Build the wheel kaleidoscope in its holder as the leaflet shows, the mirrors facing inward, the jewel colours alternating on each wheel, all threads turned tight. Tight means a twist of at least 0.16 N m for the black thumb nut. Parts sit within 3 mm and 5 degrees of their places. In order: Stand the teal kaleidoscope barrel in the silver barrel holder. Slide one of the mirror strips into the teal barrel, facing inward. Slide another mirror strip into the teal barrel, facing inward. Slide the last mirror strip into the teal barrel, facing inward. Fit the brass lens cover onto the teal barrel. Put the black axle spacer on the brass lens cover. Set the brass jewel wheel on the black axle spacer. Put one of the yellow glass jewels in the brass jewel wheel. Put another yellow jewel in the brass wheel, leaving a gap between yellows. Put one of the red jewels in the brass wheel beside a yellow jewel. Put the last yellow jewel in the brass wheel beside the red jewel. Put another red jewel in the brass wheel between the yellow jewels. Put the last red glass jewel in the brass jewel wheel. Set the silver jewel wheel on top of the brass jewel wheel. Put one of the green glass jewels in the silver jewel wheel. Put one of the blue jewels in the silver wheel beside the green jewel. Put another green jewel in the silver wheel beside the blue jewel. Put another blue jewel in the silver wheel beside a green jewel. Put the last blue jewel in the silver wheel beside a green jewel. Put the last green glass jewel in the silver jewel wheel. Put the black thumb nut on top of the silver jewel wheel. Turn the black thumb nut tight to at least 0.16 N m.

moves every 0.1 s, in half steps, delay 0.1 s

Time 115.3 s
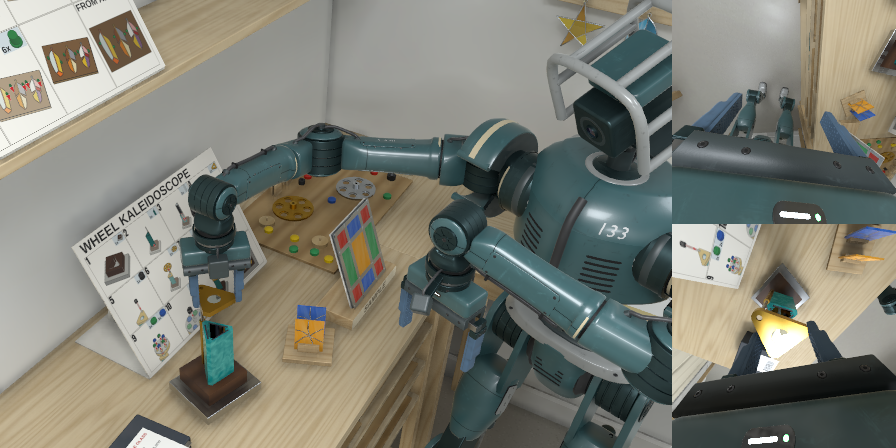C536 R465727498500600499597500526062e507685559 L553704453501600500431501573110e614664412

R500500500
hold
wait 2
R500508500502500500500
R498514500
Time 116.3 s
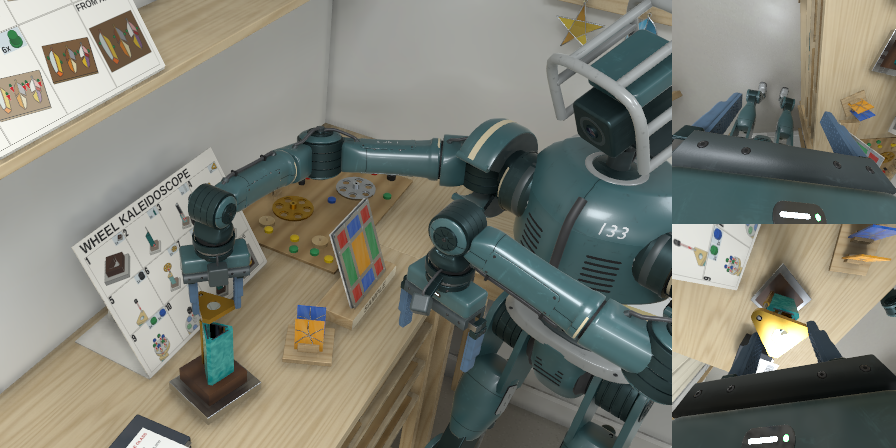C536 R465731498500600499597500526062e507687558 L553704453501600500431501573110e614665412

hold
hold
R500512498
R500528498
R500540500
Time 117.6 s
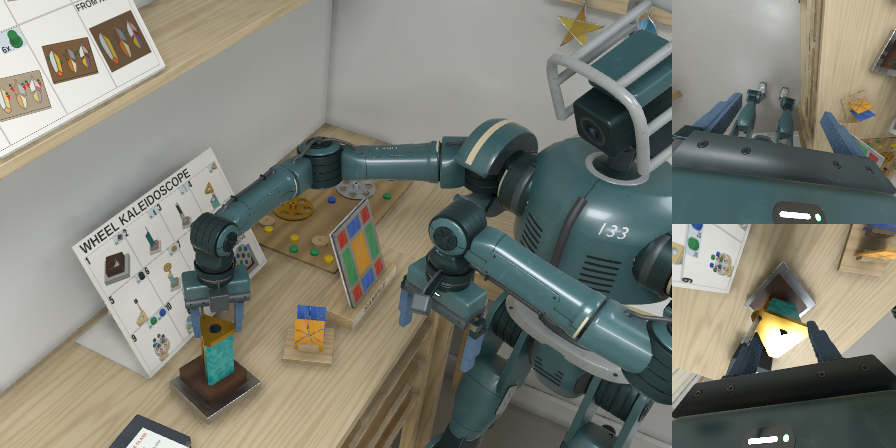C536 R464744498500600500597500526062e508692559 L553704453501600500431501573110e614665412

hold
R500500500
R500502500500500500510
R500502500500500500509
hold
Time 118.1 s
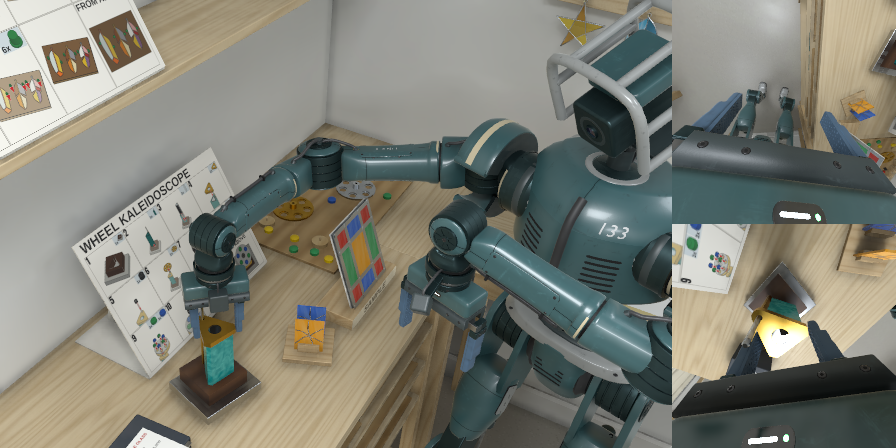C536 R464745498501600500597499526069e508693558 L553704453501600500431500573110e614665412

hold
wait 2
R500484500
R500462500
R500430500500500502500e496468499
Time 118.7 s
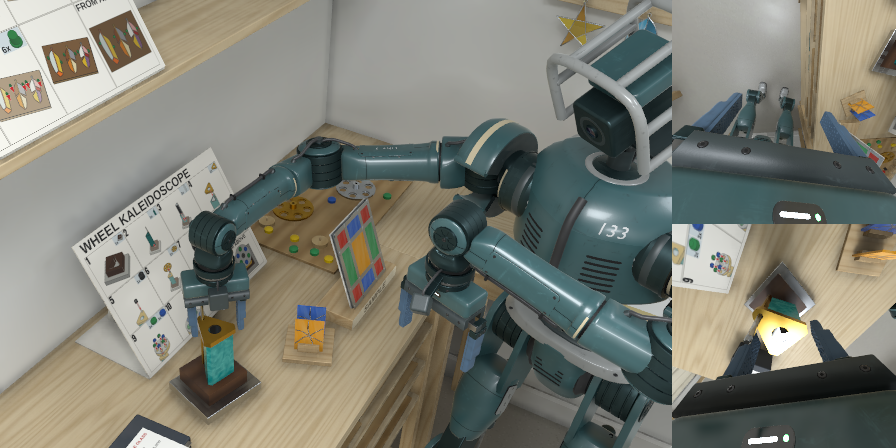C536 R464742498501600500597499526071e508692558 L553704453501600500431501573110e614665412

R501406504500498502460e497458503
R509406531503490503460
R518428562506480501464
R525468591508468502500
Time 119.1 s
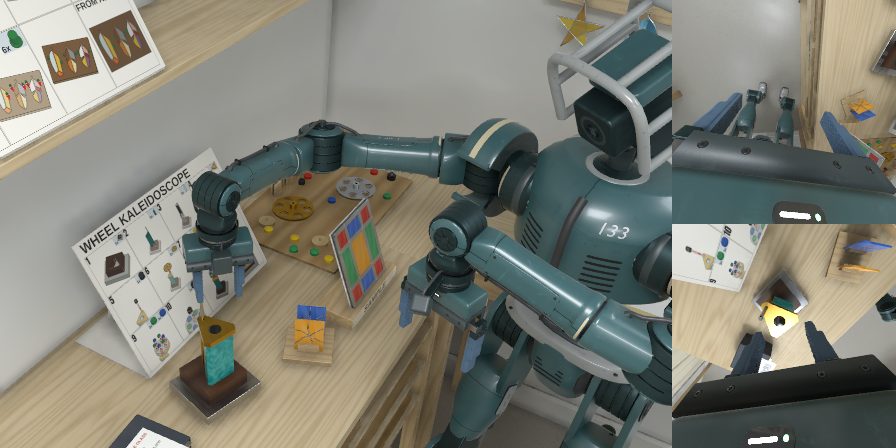C536 R466724503499600501595501531052e508685561 L553704453501600500431500573110e614664412

R528508610509462504500
R530526619511460505500
R533528617509458504500
R535528618509460504500
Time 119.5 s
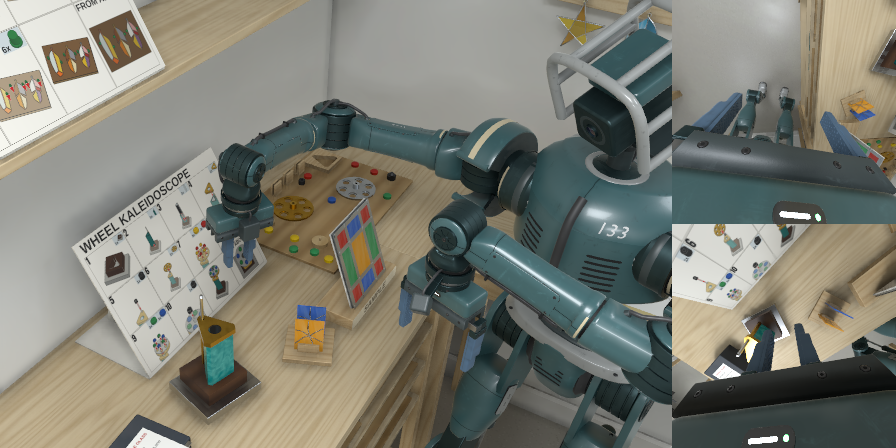C536 R473725527494600507582501557030e513684582 L553704453501600500431500573110e614664412

R535528616509466506500
R537528614505478505500
R540530613503492503500
R540530613504498501500e588482578
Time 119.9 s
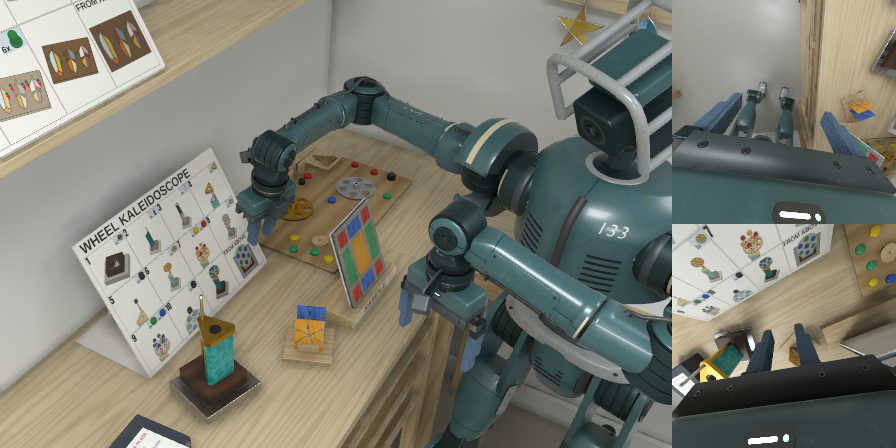C536 R481731552487599510568502573030e528682605 L553704453501600500431500573110e614664412

R540528613504498501500e591486566
R539528615503498503500e599486560
R535530616505500505500
R531530617507508506500
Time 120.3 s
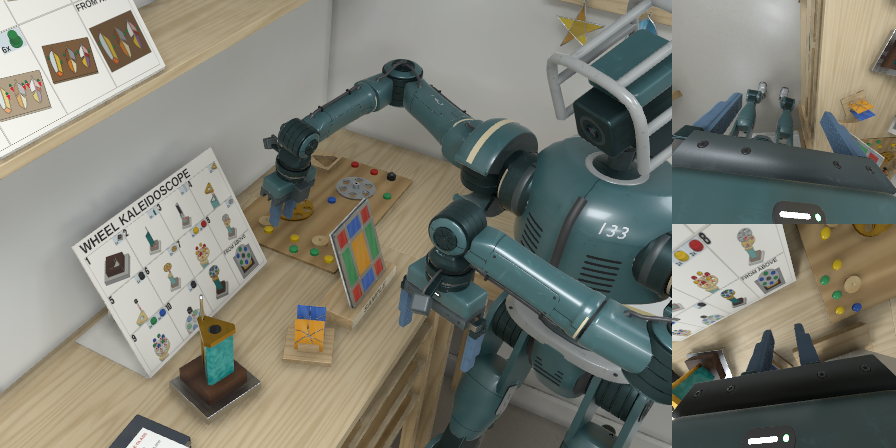C536 R490738577485598512567502574030e549678620 L553704453501600500431500573110e614664412

R526528618509516506500
R519528620510520509500e573492520
R515526621510522511500
R515528623512522511500
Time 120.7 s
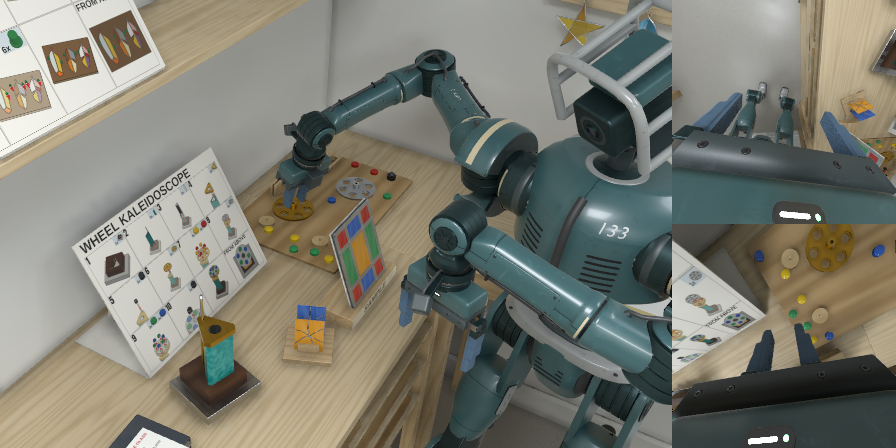C536 R495745603481596520575501566030e567675627 L553704453501600500431500573110e614664412

R513530623512522509500
R509532620513520507500e530502503
R507534619513518507500e520510503
R503538618511514507500e512512503
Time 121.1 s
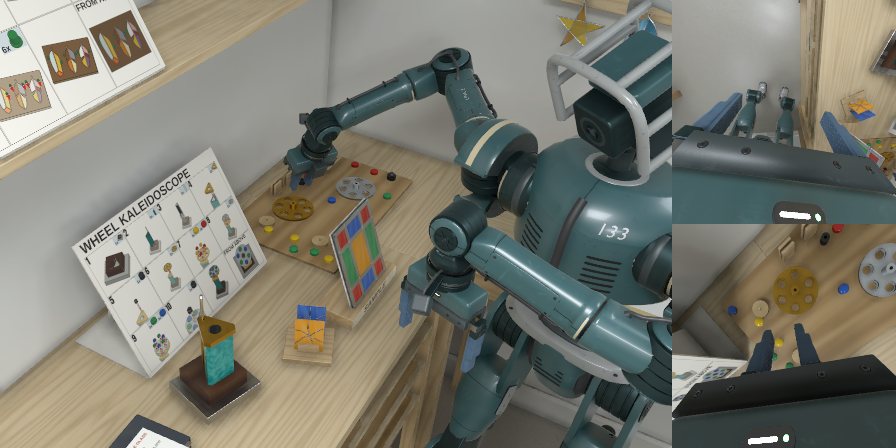C536 R498752630479592532585501553030e577674628 L553704453501600500431500573110e614665412

R500542617509512506500e500516502
R498544617509510504500e487524501
R497544613511510505500e484530500
R496542608511510505500
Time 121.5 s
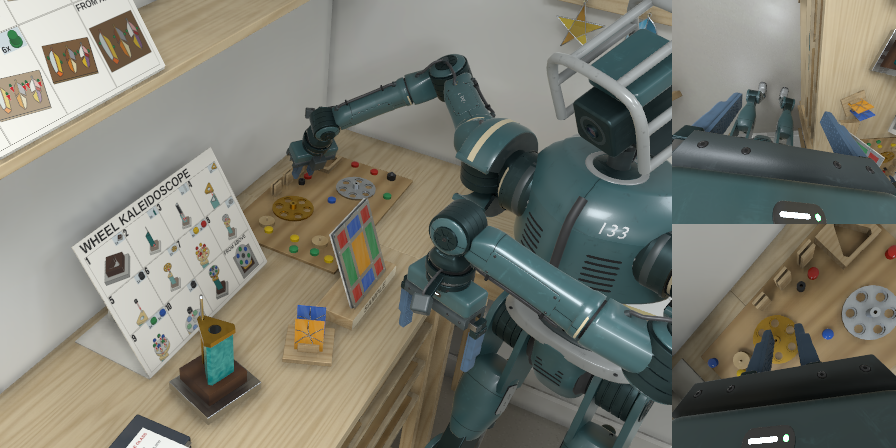C536 R499761657478589541590501545030e577678628 L553704453501600500431500573110e614664412

R494540598509510506500
R495538577507508504500
R495536552503504503500
R494530525501502502500
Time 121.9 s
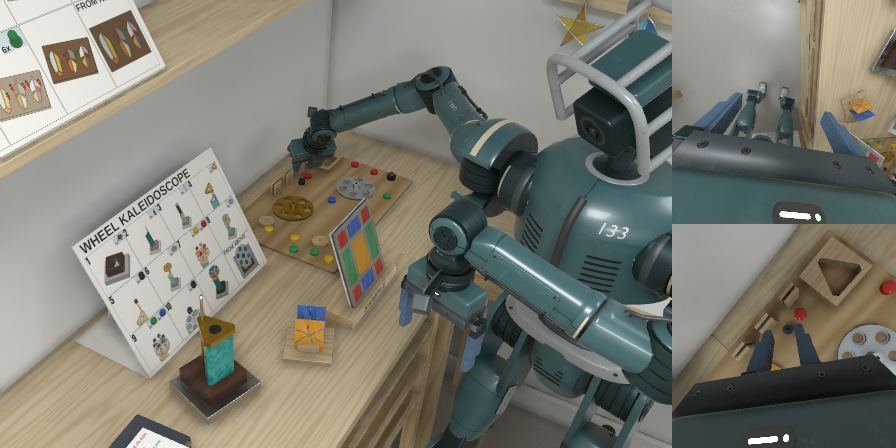C536 R499771676479585547592501539030e571685628 L553704453501600500431500573110e614665412

R496524507
R498512500
hold
hold
